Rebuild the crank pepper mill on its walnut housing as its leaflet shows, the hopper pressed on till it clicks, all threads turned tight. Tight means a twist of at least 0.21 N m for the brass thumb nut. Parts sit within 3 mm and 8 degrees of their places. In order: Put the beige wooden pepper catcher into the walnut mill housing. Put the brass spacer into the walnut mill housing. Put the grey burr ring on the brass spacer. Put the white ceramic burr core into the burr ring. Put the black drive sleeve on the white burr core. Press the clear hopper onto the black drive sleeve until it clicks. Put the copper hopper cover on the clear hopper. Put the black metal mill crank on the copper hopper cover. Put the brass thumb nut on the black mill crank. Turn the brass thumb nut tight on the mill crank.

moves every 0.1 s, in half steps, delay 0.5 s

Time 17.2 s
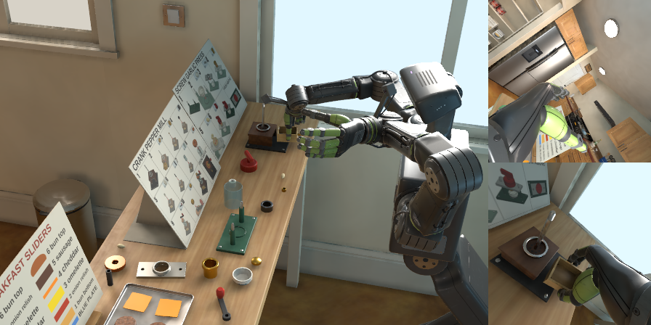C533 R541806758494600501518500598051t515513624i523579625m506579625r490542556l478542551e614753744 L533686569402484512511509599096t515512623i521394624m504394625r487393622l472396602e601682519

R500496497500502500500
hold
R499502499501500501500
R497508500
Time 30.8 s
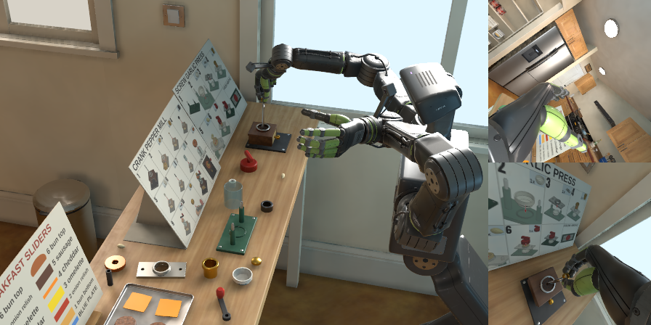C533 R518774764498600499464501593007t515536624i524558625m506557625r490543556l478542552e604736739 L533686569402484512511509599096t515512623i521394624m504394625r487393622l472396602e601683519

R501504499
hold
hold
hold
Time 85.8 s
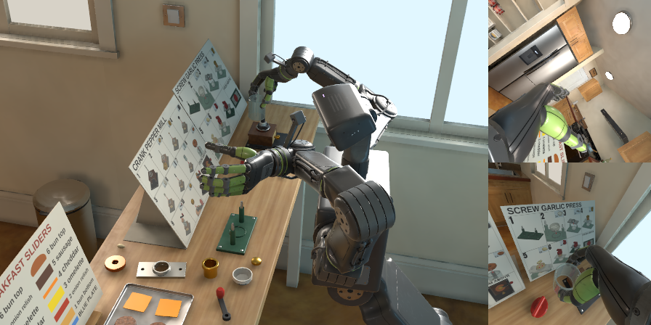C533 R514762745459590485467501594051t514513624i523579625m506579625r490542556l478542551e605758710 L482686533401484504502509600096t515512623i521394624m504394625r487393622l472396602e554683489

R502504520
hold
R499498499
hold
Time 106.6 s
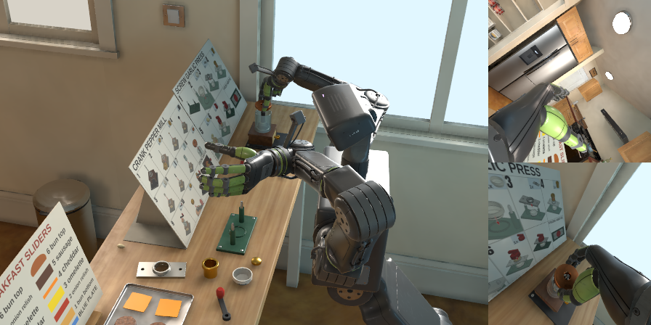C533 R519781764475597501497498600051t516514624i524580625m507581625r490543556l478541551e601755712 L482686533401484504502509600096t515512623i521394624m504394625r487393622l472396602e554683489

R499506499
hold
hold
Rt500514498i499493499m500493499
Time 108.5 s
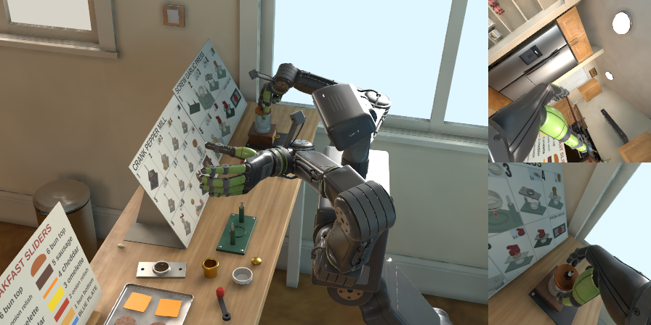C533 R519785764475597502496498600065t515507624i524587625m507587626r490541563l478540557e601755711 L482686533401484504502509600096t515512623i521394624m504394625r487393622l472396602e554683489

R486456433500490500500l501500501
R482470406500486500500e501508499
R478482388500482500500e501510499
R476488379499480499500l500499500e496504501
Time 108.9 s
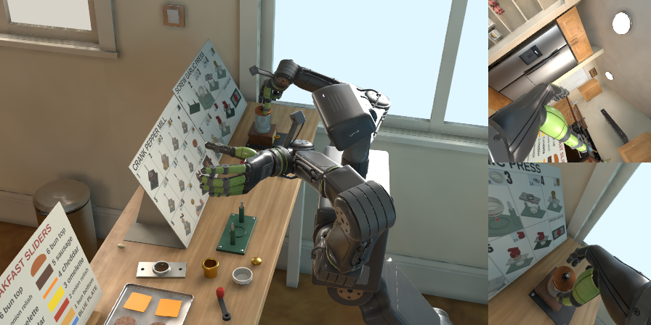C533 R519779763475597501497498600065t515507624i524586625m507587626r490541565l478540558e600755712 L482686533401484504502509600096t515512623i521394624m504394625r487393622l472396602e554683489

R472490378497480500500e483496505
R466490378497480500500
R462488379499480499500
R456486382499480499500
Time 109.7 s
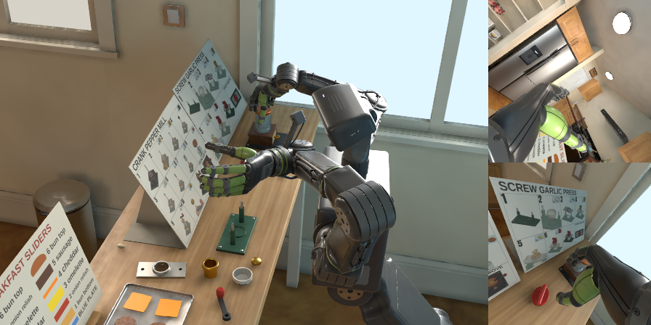C533 R511770725474597496476497597065t515507624i524586625m507587626r490540566l479539559e598755713 L482686533401484504502509600096t515512623i521394624m504394625r487393622l472396602e554683489

R439480390497482500500e384456495
R445486387499482501500
R455492383500484500500
R469502378500484500500e390456464
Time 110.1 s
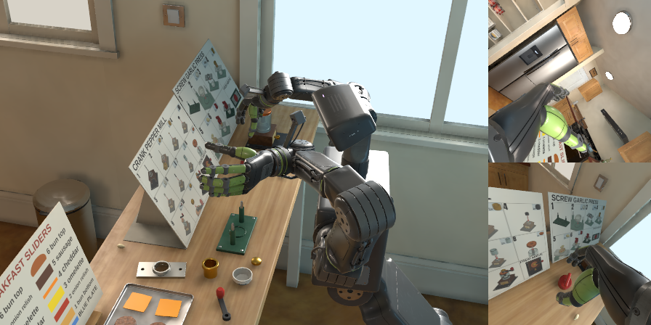C533 R501767701475597492462498593065t515507624i524586625m507587626r490540566l478539559e582750717 L482686533401484504502509600096t515512623i521394624m504394625r487393622l472396602e554683489

R479506376499484501500e406440454
R484510377497486500500e418422443
R487514377497486500500e422418430
R490516380500486500500e423428419
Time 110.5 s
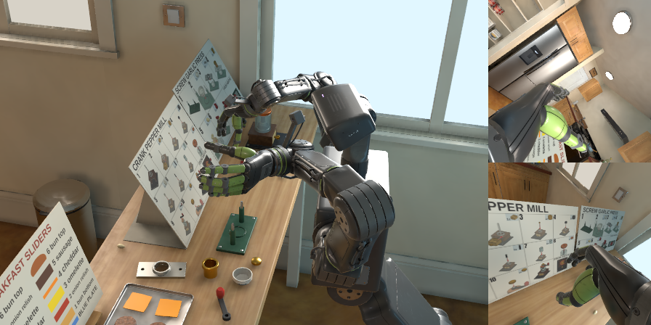C533 R487763674477597488449498586065t515507624i524586625m507587626r490540566l478539559e550739715 L482686533401484504502509600096t515512623i521394624m504394625r487393622l472396602e554683489

R496518380500486500500e418450412
R504526380497484500500e419472409
R513534383497482500500e423486405
R522540387497480500500
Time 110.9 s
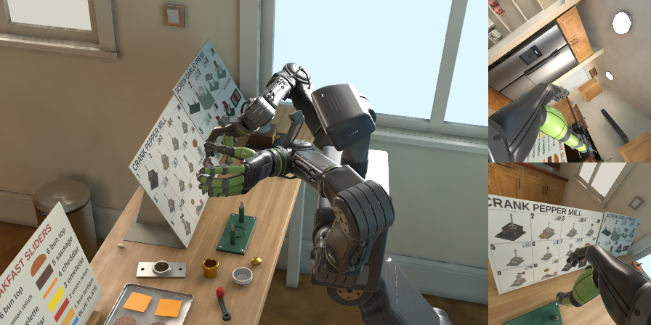C533 R482764651478597485441499581065t515507624i524586625m507587626r490540566l478539559e535728707 L481686533401484504502509600096t515512623i521394624m504394625r487393622l472396602e554682490

R527544389499480501500
R525548390500480500500
R518550391499480499500
R509552394497480500500e461522396
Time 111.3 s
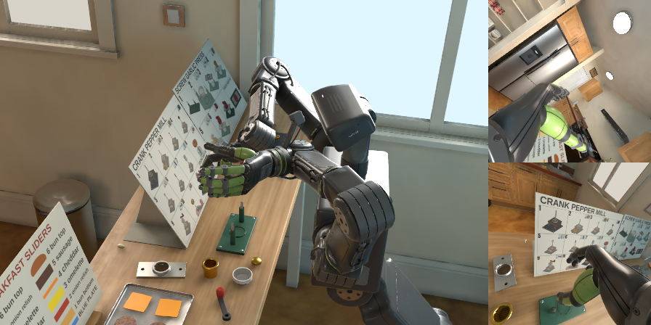C533 R481770621480596483432499573065t515507624i524586625m507587626r490540566l478539559e513716683 L481686533401484503502509600096t515512623i521394624m504394625r487393622l472396602e554682490

R505556401497480500500e470530402
R500558419497482500500e469558427
R497556439497486500500e469584453
R494548459499488501500e477582470
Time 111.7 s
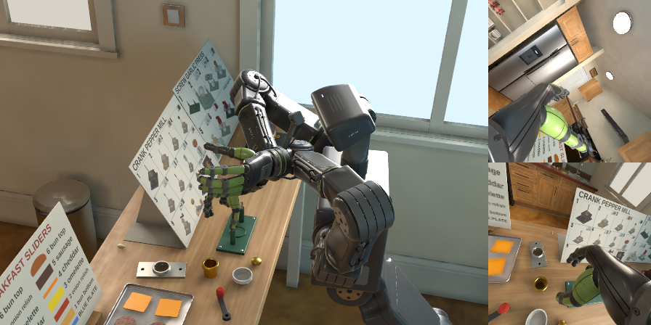C533 R486780596483597480422499562065t515507624i524586625m507587626r490540566l478539559e500718659 L481686533401484503502509600096t515512623i521394624m504394625r487393622l472396602e554682490

R495538472499492501500e485566481
R497522486499496501500e493538490
Re497516497
hold
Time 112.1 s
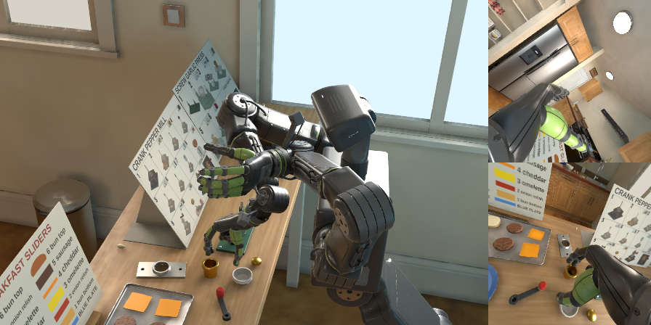C533 R486793576487596477414500551065t515507624i524586625m507587626r490540566l478539559e493730643 L481686532401484503502509600096t515512623i521394624m504394625r487393622l472396602e554682490

R503496503500500500500
hold
R501500501t500506500i500494500m500494500
R503516500t500512500i500488500m500488500e496526501
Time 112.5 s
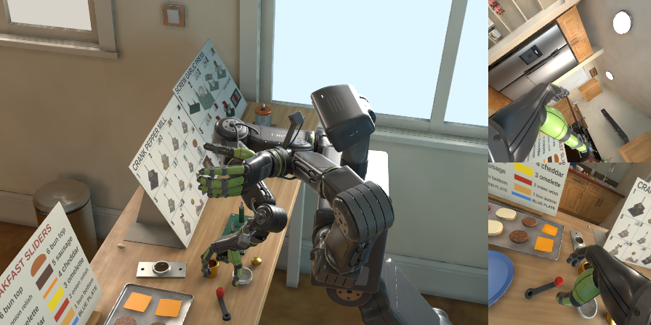C533 R485800571487596476412500547065t515507624i524586625m507587626r490540566l478539559e491739640 L481686533401484504502509600096t515512623i521394624m504394625r487393622l472396602e554683490

R504532499i500488500m500488500e494552497
R503536497t500501500i500499500m500499500e494560500
R500532494t500504499i500498499m500497499r500500499e497558497 Le499500499
R497530494t500502500i500497500m500497500r500501500e500548494
R499524496t500504500e502538496
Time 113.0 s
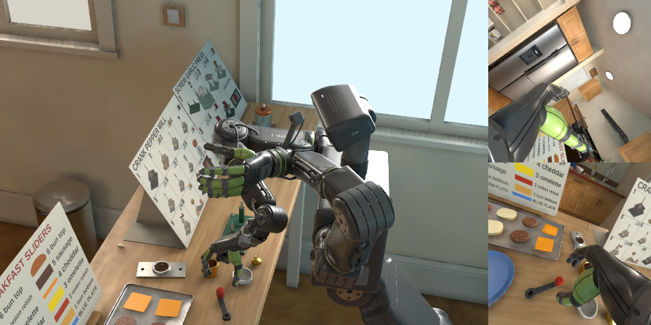C533 R485800571487596476412500547063t515508625i524585625m507586626r490540566l478539559e491739640 L481686533401484504502509600096t515512623i521394624m504394625r487393622l472396602e554682490

R501512499t500501500i500500501m500499500r500500501
Rt501508499i500497500m500496499r500500499l500501499
R501500501t500502500i500499500m500499500r500499500l501500500
Rt500505499i500495499m500496499r500500499
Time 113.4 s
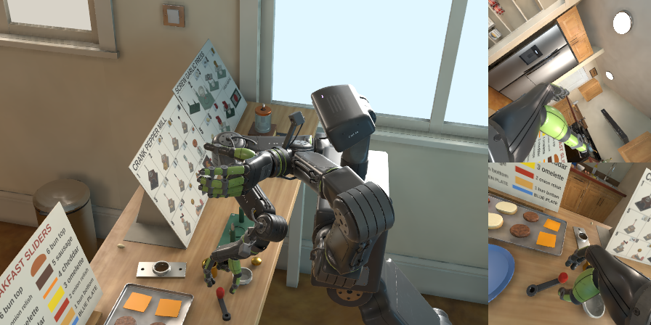C533 R485808569487596476412500547045t515517624i524576625m507577625r490540566l478539559e490753639 L481686533401484504502509600096t515512623i521394624m504394625r487393622l472396602e554683489

Rt500498501i500501500m500501501r500500501l500500501
Ri500501500m500501500
R503498503
R504498504t500499500
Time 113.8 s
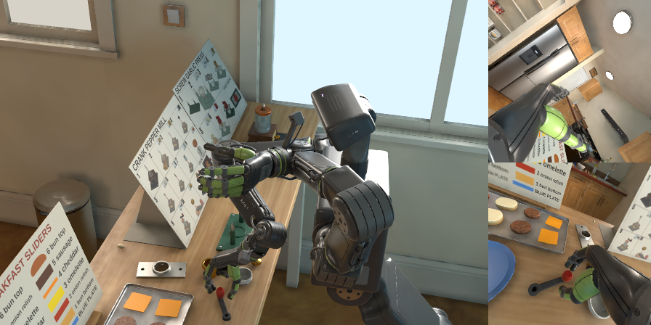C533 R485811569487596477412500547035t515522624i524573626m507572625r490540566l478539559e490756639 L481686533401484504502509600096t515512623i521394624m504394625r487393622l472396602e553682490

hold
hold
hold
Rt500506500i500495500m500495500
hold
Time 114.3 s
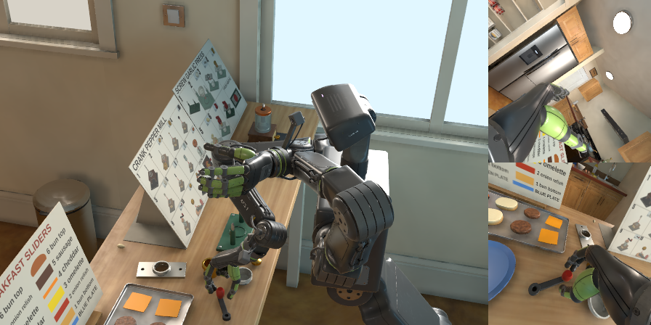C533 R485811569487596476412500547036t515521625i524572625m507572625r490540566l478539560e490756639 L481686533401484504502509600096t515512623i521394624m504394625r487393622l472396602e553682490

Ri500495500
Rt500505500i500495500m500495500
Rt500504500i500495500m500495500
Rt500504500i500495500m500495500
Rt500504500i500494500m500495500
Rt500505500i500499500m500495500
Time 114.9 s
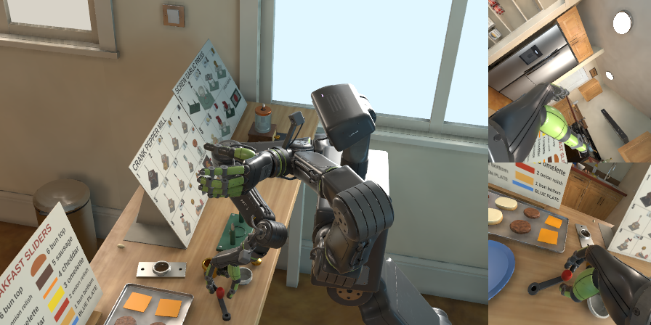C533 R485811569487596476412500547029t515525625i524569625m507569625r490540566l478539560e490756639 L481686533401484504502509600096t515512623i521394624m504394625r487393622l472396602e553682490

Rt500500499m500498500
Rt500507498i499496499m500498499r500500499l501500499
Rt501513496i499492498m499496498r500500497l501500497
Rm499495497
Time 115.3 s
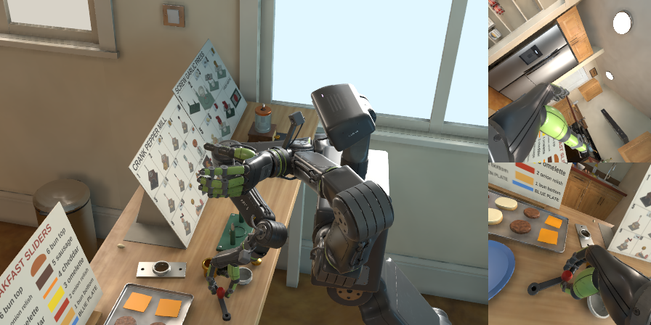C533 R485811569487596476412500547018t515530625i524563626m507563625r490540566l478539560e490756639 L481686533401484504502509600096t515512623i521394624m504394625r487393622l472396602e553682490

R501494501i499492498r500500497
R503484503t501513497m500495498r500500497l501500497e500504503
R503472511t501513496i498492497r500500497e500500511
R505464528t501514496r500500497e499488528
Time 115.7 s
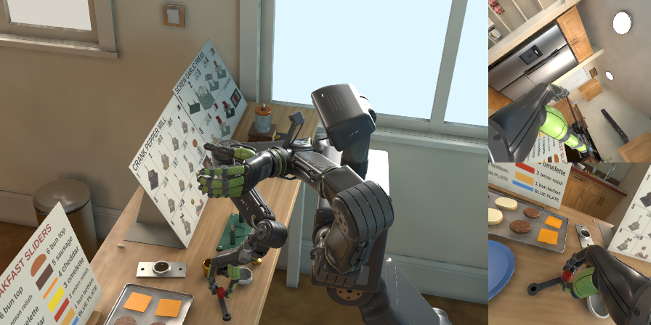C533 R485811569487596476412500547016t515531624i524562626m507561625r490540566l479539559e490756639 L481686533401484504502509600096t515512623i521394624m504394625r487393622l472396602e553682490

R505454545500502500500m500495498r500500497l500500498e501452538 Le501500501
R506448561500504500500i498491497l500500498e505414551
R500442575500504500500t502515495m500494498r500501497e515400568
R487440585500506500500t502517495i498490497l500501498e525424590
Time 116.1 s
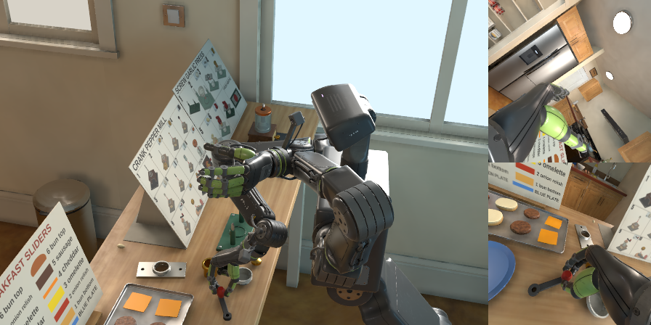C533 R485809569487596476412500547014t515532624i524561626m506560624r490540563l479539556e490756639 L481686533401484504502509600096t515512623i521394624m504394625r487393622l472396602e553682490

R477440591500506500500t502517494m500493497e534454603
R472444596501506499500i498489497r499501499e543468608
R471450600l500501499e554478612
R474456600500504500500e563488609
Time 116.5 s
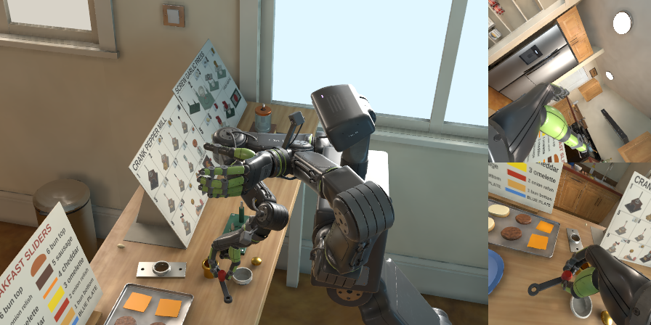C533 R486799580487596476413500548014t515532624i524562626m506560625r491540559l479539553e492741652 L481686533401484504502509600096t515512623i521394624m504394625r487393622l472396602e554682490

R478458604500504500500r500501499e574494609
R481460604500504500500e581498599
R482464606500504500500e588504592
R485464606500504500500e592510581
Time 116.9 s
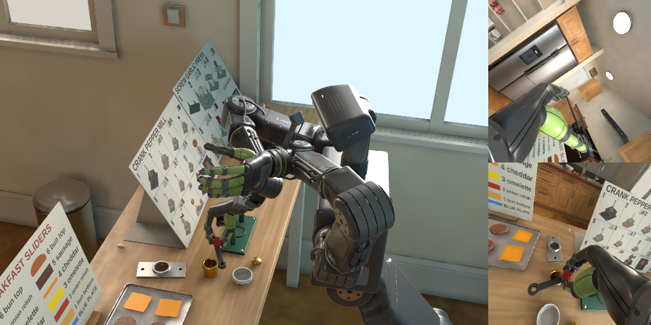C533 R481787600486596477415500552014t515532624i524562626m506560625r490541557l479540552e501733675 L481686533401484504502509600096t515512623i521394624m504394625r487393622l472396602e554683489

R492466607500504500500e596518574
R505472606501504501500e599524566
R519480607501504501500
R533486604500504500500
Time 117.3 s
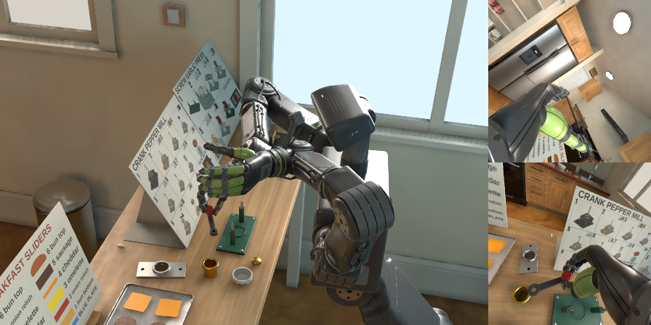C533 R476778622485596477416500554014t515532624i524562626m506560625r490542556l478541551e519733697 L481686533401484504502509600096t515512623i521394624m504394625r487393622l472396602e554683489

R543490603500504500500
R547494601500504500500
R547494601500504500500
R546494600501504499500
